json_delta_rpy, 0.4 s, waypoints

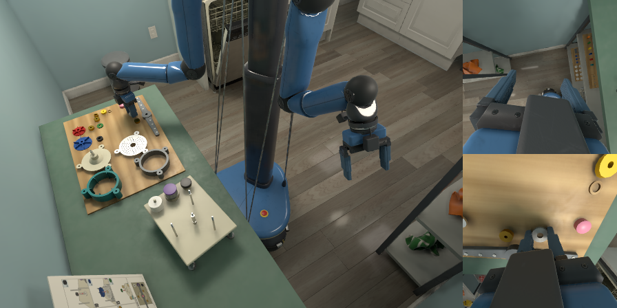R 234 -495 21, 0 0 -100, -25 -97 0, 31. L 254 497 267, 24 40 -88, 66 -73 -15, 94. Base. Camera 838 447 930, -52 -35 -78, -52 86 -4

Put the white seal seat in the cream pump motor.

{"right": {"position": {"x": 23.9, "y": 37.8, "z": 30.0}, "rotation": {"roll": 0.0, "pitch": -0.1, "yaw": 0.6}, "grip": 0.22}, "left": {"position": {"x": -0.1, "y": 0.0, "z": 0.4}}, "base": {"forward": 0.2, "left": 0.1, "turn_left": 0.0}}
